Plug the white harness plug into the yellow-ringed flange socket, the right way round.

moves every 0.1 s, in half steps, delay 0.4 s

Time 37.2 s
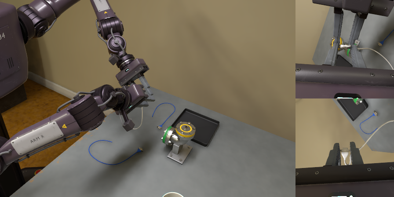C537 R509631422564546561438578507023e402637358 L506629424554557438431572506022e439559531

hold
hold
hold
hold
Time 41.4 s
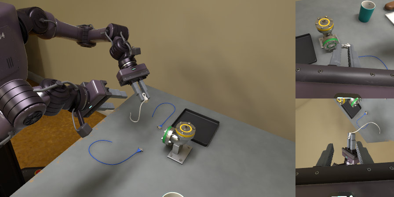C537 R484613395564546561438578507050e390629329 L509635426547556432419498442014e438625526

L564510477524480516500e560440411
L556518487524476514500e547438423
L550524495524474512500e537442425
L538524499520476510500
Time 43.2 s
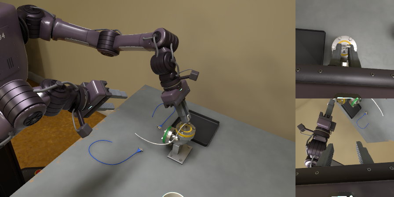C537 R484613395564546562438578507050e390629329 L542642412546585474448501414014e465606484

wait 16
L496510500
L496520500
L496520500
L498512500
L498508500
L496506502
L496506502
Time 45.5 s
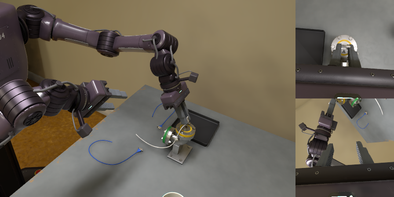C537 R484613395564546562438578507050e390629329 L542645412546585474449501414014e465608485

hold
L496504502
hold
L496502502
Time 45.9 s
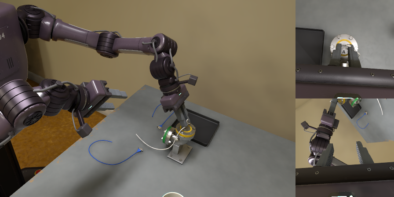C537 R484613395564546562438578507050e390629329 L542647411546585473448501414014e464609485

L496496504
L494492506
hold
L494496504
L496502502
L498508500
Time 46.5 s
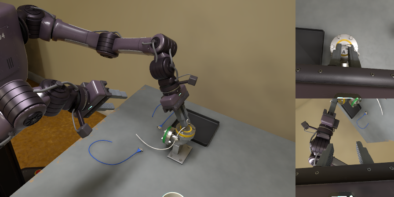C537 R484613395564546562437578507050e390629329 L542647411546585473448501414014e464609485

hold
hold
hold
hold
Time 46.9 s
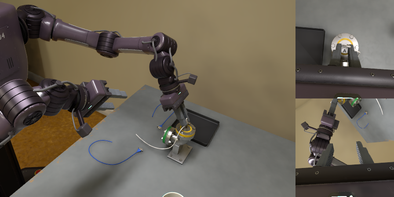C537 R484612395564546562438578507050e390629329 L541647412546585474448501414014e464609486

hold
L498510500
L498516498
L498522498
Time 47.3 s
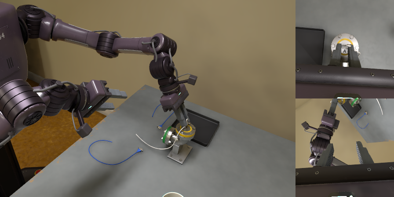C537 R484613395564546562438578507050e390629329 L542647412546585473449501414014e464609486

L498528498
L498530498
L498532500
L500532500
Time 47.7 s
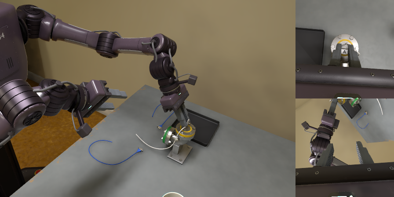C537 R484612395564546562438578507050e390629329 L542647412547584473449501414014e464609486

L502534502
L502536502
L502536500
L500536500
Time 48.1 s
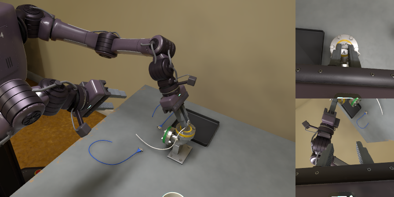C537 R483612395564546562438578507050e390629329 L542647411548583473449501414014e464610486

L496534502
L496526504
R500500500 L494518504
L494510504
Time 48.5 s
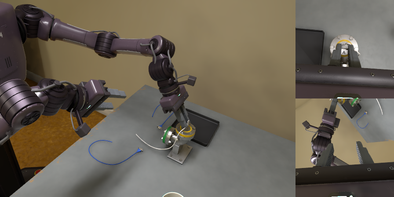C537 R483612395564546562438578507050e390629329 L542647411548583473449501414014e464610486

L494502504
hold
hold
R514512502500504498500e494500496 L496498502
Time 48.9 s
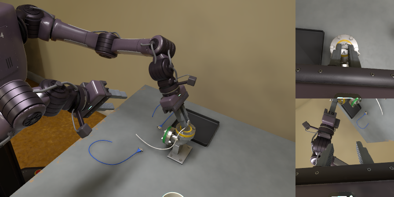C537 R484613395564546562438578507050e390629329 L542647411547584473449501414014e464610486

R534528501500510494500e490502494 L498494500
R552544503502514492500e490516506 L500490500
R564554505502518490500 L500488500
R570558505502520490500
